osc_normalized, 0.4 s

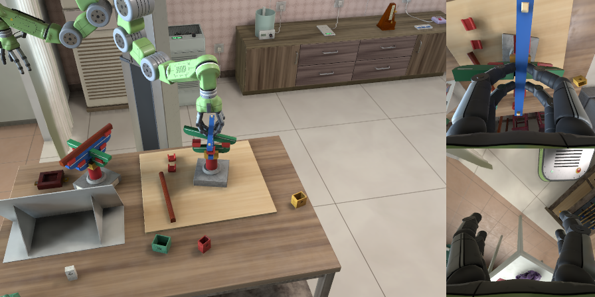R 300 -436 1016, 0 0 -100, 0 100 0, 126, tips 18 -74 147, 18 74 147, -18 74 147, -18 -74 147. L 136 593 1009, 3 7 -100, -61 79 3, 13, tips 18 15 146, 18 -14 146, -18 -15 146, -18 14 146. Base. Camera 1084 1368 1937, -61 -46 -64, -60 80 0

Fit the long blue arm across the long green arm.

[-0.001, -0.002, -0.001, 0.000, 0.000, 0.000, -1.00, 0.000, 0.000, 0.000, 0.000, 0.000, 0.000, 0.000, 0.000, 0.000, 0.000, 0.000, 0.000, 0.012, 0.017, -0.030, 0.096, 0.017, 0.112, 1.00, 0.000, 0.000, 0.000, 0.000, 0.000, 0.000, 0.000, 0.000, 0.000, 0.000, 0.000, 0.000, 0.000, 0.000, 0.000]
